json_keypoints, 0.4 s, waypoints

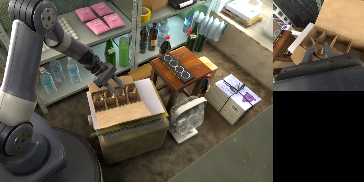R 507 20 517, 30 -71 -63, -92 -39 0, 40. Base. Camera 149 -454 1298, 42 43 -80, 75 -65 5
{"arm": {"points": [470.9, 106.0, 592.8, 534.6, 31.9, 516.9, 479.3, 8.5, 517.0]}, "base": [0.0, 0.0, 0.000]}

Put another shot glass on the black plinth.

{"arm": {"points": [470.5, 106.1, 589.9, 532.9, 31.1, 514.5, 480.4, 9.1, 514.4]}, "base": [0.8, -0.3, 0.000]}
